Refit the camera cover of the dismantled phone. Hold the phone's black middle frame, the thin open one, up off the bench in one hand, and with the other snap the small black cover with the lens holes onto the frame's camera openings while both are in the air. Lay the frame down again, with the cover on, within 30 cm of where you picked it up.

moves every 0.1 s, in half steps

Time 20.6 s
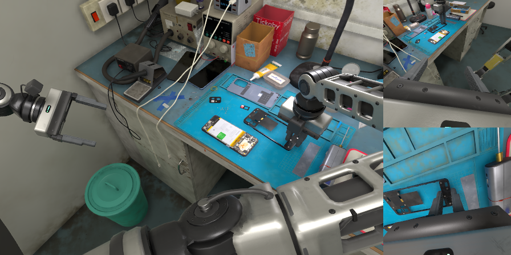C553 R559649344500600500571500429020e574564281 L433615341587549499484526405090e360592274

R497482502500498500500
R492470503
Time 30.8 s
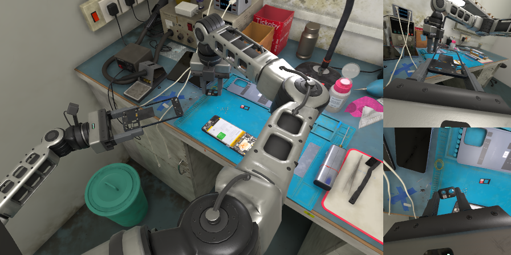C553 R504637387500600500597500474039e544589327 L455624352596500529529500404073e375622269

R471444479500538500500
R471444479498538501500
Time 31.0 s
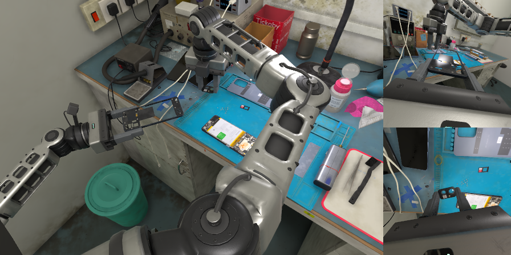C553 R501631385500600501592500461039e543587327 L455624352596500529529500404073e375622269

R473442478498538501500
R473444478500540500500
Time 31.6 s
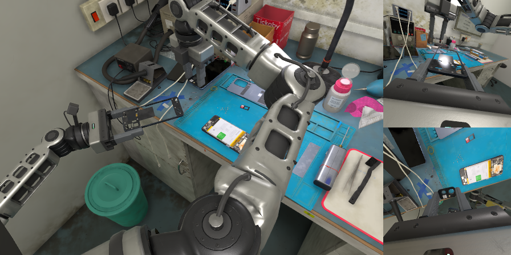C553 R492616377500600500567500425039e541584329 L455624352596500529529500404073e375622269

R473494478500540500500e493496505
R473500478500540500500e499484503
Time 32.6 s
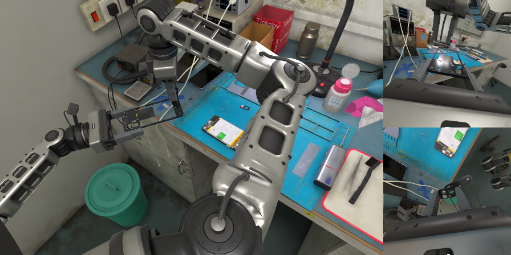C553 R478616366500600500504500400039e537582331 L455624352596500529529500404073e374622269

R474502479500540500500e487498506
R473504478498540501500e487500506
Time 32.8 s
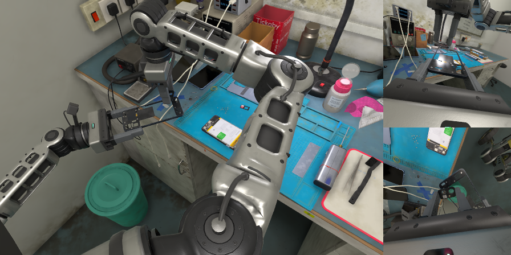C553 R474616363500600500486500401039e536582332 L455624352596500529529500404073e374621269

R474504479498540501500
R471500479500540500500
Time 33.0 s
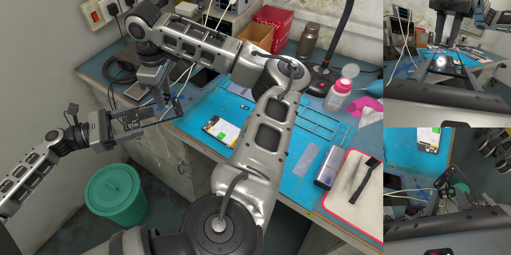C553 R472617362500600500475500403039e534582333 L455624352596500529529500404073e374621269

R471500479500540500500
R473502478500540500500
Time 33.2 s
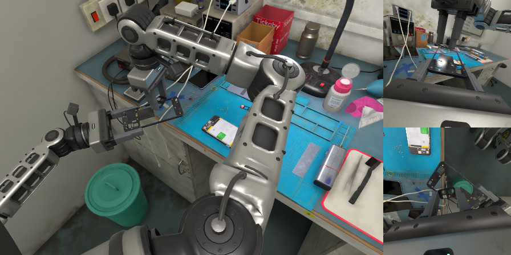C553 R469617359500600500461500408039e532582333 L455624352596500529529500404073e374621269

R473504478500538500500
R473502478500538500500
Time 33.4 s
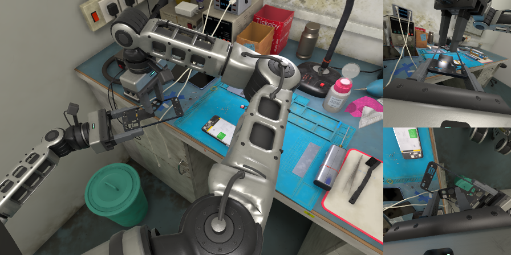C553 R465617357500600500445500416039e531582334 L455624352596500529529500404073e374621269

R471502479500540500500e486484507
R471502479500540500500e487480506
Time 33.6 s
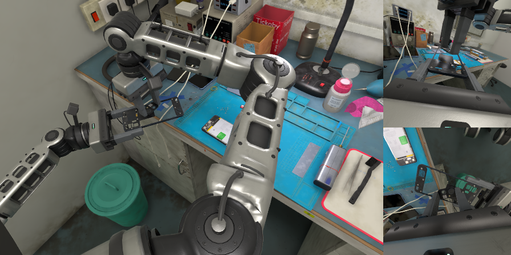C553 R462618354501600500434500425039e529581335 L455624352596500529529500404073e374621269

R474502479500540500500e483488507
R473502478498540501500e483498507
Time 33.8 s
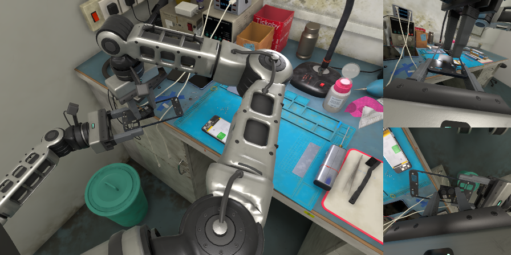C553 R459618352501600500423501436039e527580336 L455624352596500529529500404073e374621269

R473502478498540501500e478500507
R473502478500538500500e481498504
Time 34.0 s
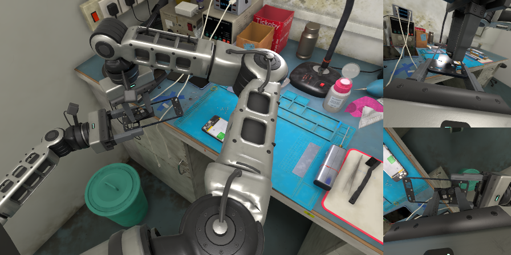C553 R456618349500600500415500448039e525579336 L455624352596500529529500404073e374621269

R475502481500536500500
R477500484500530500500
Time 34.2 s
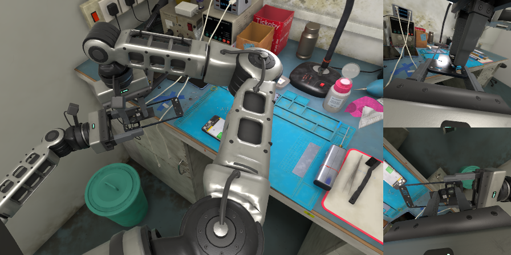C553 R454618348501600500410500457039e523579337 L455624352596500529529500404073e374622269

R485500489500522500500
R491502494500514500500
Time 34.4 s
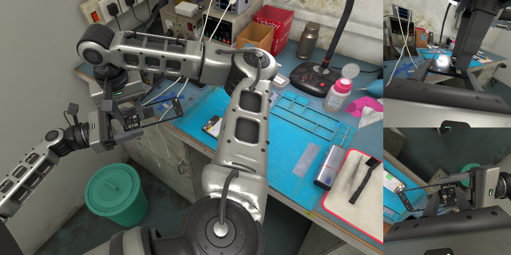C553 R452618346501600500405501468039e521579337 L455624352596500529529500404073e374622269

R495502496
R499500498500502500500
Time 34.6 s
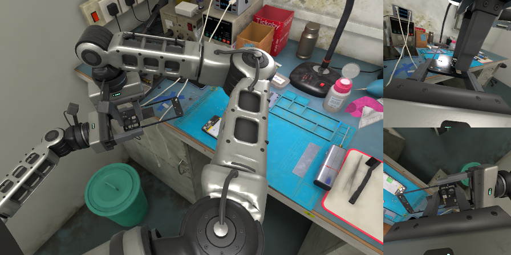C553 R451618346501600500404500470039e521579337 L455624352596500529529500404073e374622269

hold
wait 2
R500504500
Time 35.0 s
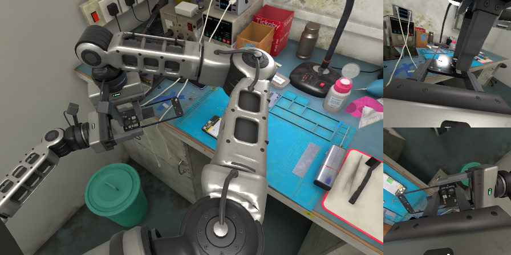C553 R451618346501600500404501471039e521579337 L455624352596500529529500404073e374622269

R500508500500502500500
R501512502
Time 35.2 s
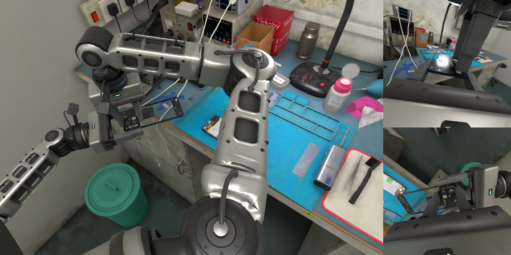C553 R451619346501600500404501471039e521580337 L455624352596500529529500404073e374622269

R501512502
R502512499
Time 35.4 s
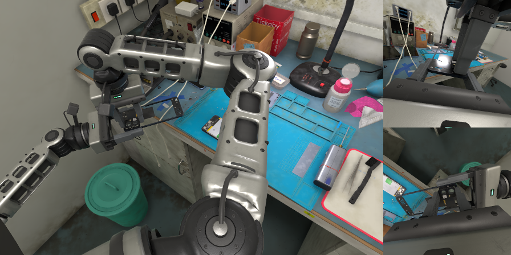C553 R451620346501600500404500472039e521580337 L455624352596500529529500404073e374622269

R502510499
R500506500
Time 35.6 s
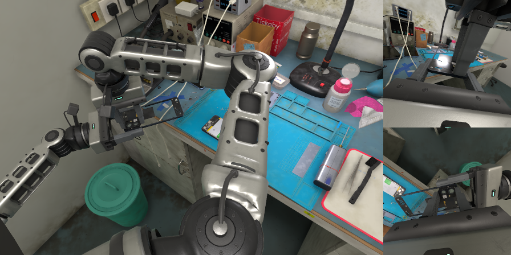C553 R451621346500600500404500472039e521581337 L455624351596500529529500404073e374622269

hold
R500504500500500500500
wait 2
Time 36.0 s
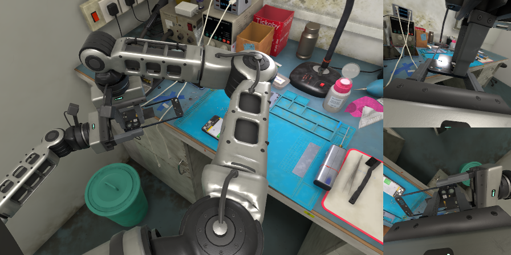C553 R451621346500600500404500472039e521581337 L455624352596500529529500404073e374622269

R502510499
R501516497501500502500
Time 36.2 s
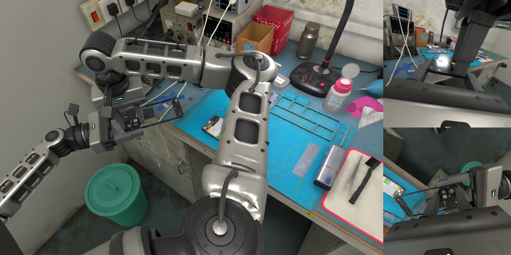C553 R451622346500600500404500472039e521581337 L455625352596501529529500404073e374622269

R499526498
R500532500499500503500
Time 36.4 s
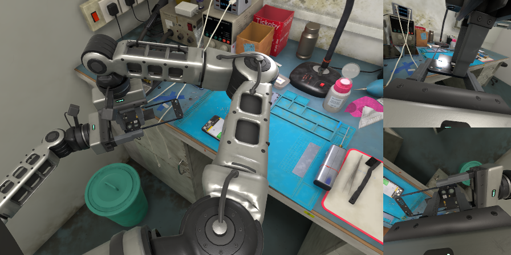C553 R451623346499600501404499472039e522581337 L454625351596501529529500404073e374622269

R502536499
R503534498501500502500
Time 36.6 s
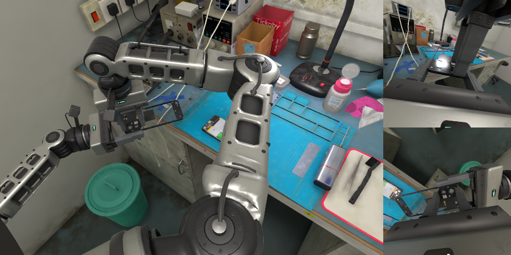C553 R451624346498600501404498472039e523582337 L454627352596503529529501404073e374622269

R503532498
hold
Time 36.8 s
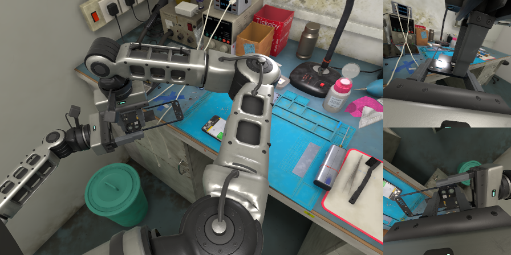C553 R451624346497600502404498472039e523582337 L454627352596503529529502404073e374622269

R502530499
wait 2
R502524499
R502516499498500497500
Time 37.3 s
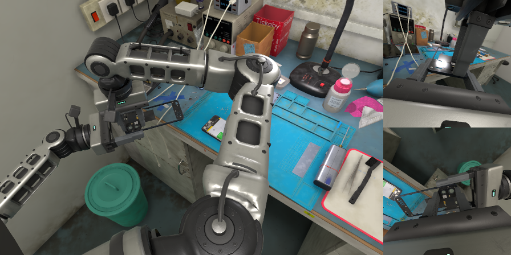C553 R451624346497600501404498472039e523582337 L454626352596503529529502404073e374622269

R502504499
R502496499498500497500 L502484499
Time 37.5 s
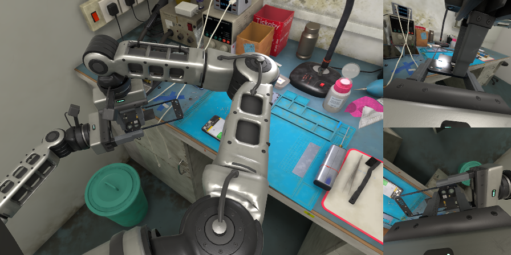C553 R451622346498600501404499472039e522582337 L454625352596502529529501404073e374622269

R502494499498500497500
R499496498
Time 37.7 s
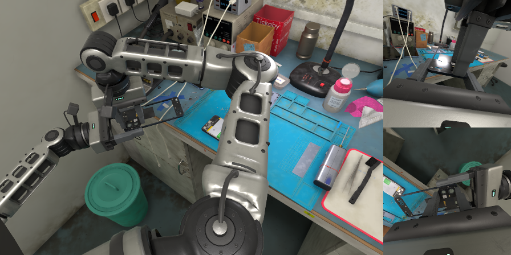C553 R452621346500600500404500472039e522581337 L455623351596500529529500404073e374621269

R499500498499500498500 L498502501499500498500
hold
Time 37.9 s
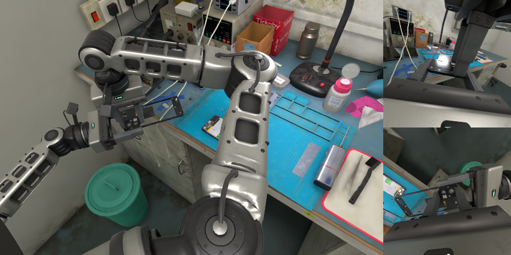C553 R451620346501600500404501472039e521581337 L455623351596500529529500404073e374621269

hold
R499502498498500501510
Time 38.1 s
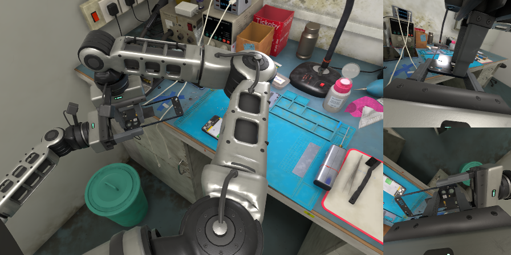C553 R451621346501600500404501472039e521581337 L455623352596500529529500404073e374622269

hold
L500504500
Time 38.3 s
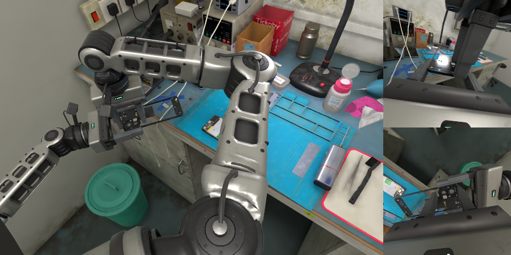C553 R451621346500600500404500472049e521581337 L455623352596500529529500404073e374622269

hold
hold
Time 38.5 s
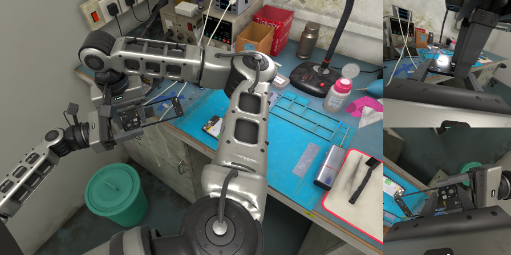C553 R451621346500600500404500472049e521581337 L455624352596500529529500404073e374622269

R500494500
R503488501
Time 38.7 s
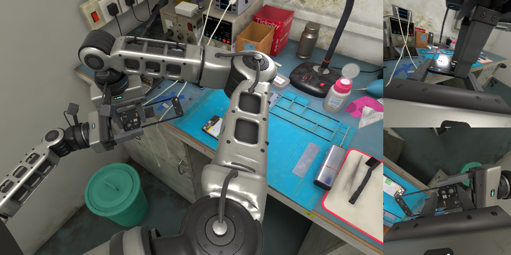C553 R451620346500600500404500472049e521581337 L455624352596500529529500404073e374622269

R511484505
R525484512
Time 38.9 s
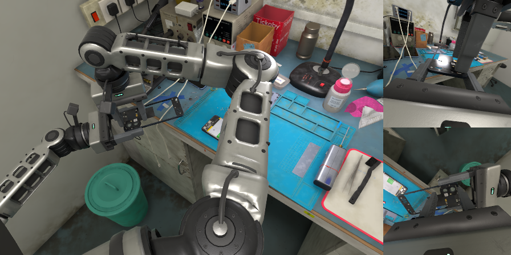C553 R452619346500600500404500472049e522580337 L455624352596500529529500404073e374622269

R550490524
R571498534502500499495
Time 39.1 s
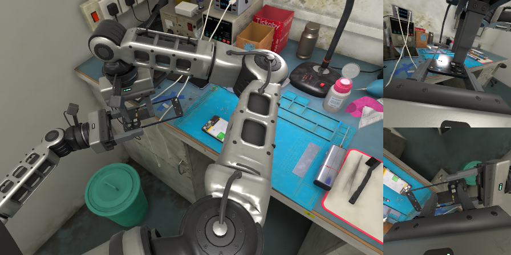C553 R459618349500600500404500472046e526580336 L455624352596500529529500404073e374622269

R585502539
R585504539500498500495e566498472
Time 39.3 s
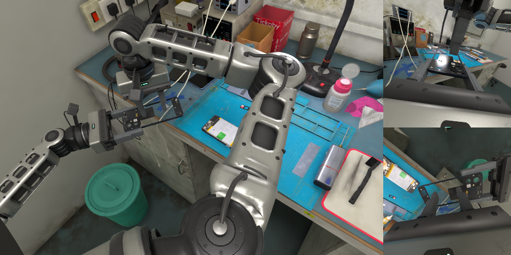C553 R468618353500600500404500472039e533580333 L455624352596500529529500404073e374622269

R578506536e556498472
R566508530502500499495e544498475
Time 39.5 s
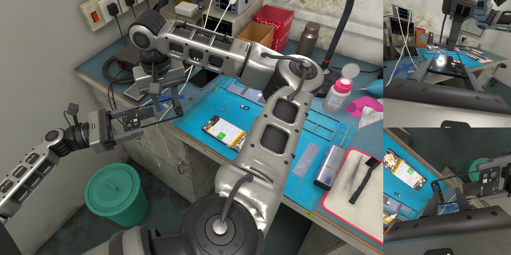C553 R476619357500600500404500471034e539580330 L455624352596500529529500404073e374621269

R542514520
R517516508
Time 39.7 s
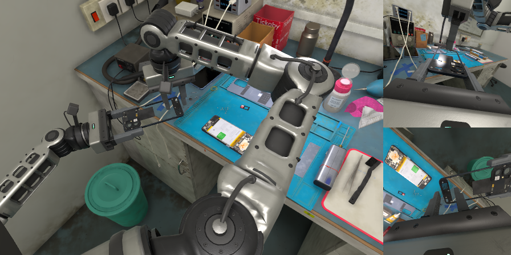C553 R480620359500600501404501471034e543580328 L455624352596500529529500404073e374621269

R502516503
R500514500
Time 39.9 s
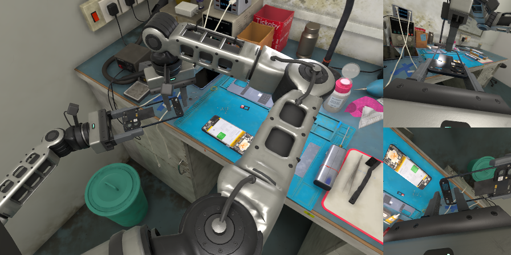C553 R480621359501600501404501471034e543581328 L455624352596500529529500404073e374621269

hold
hold
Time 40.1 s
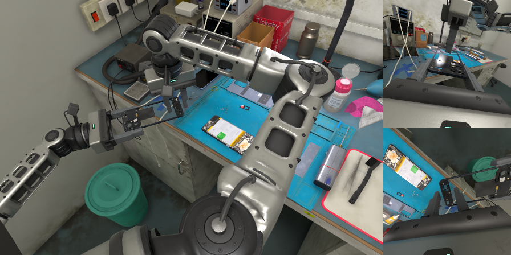C553 R480622359501600501404501471034e543581328 L455624352596500529529500404073e374621269

hold
R498500501500500500495
hold
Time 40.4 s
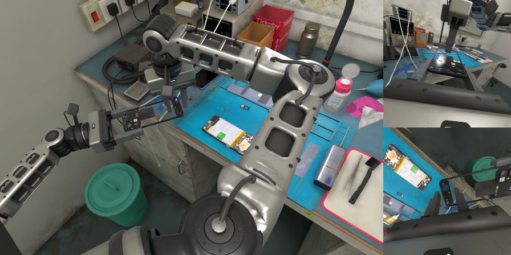C553 R480622359501600501404501471034e543581328 L455624352596500529529500404073e374621269

R500500500500500500495
hold
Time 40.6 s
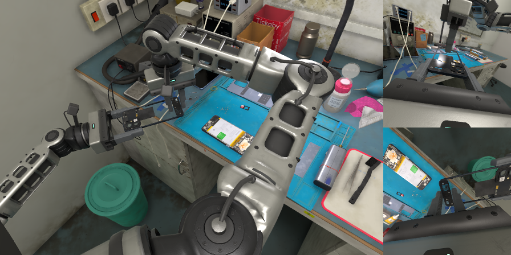C553 R480622359501600501404501471024e543581328 L455624352596500529529500404073e374621269

R500500500500500500495
hold
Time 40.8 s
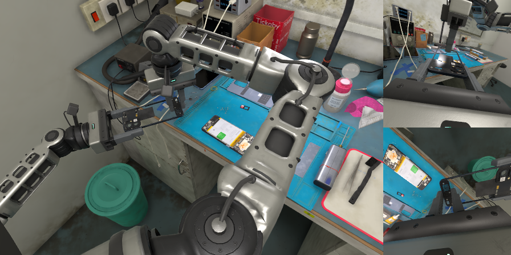C553 R480622359501600501404501471020e543581328 L455624352596500529529500404073e374621269

R499500498498500501495 L500500500
hold
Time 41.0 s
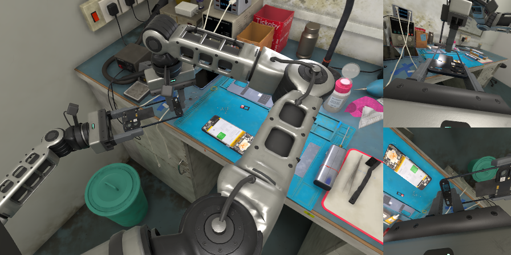C553 R480622359501600501404501471020e543581328 L455624351596500529529499404073e374621269

hold
hold
L500500500502500499517
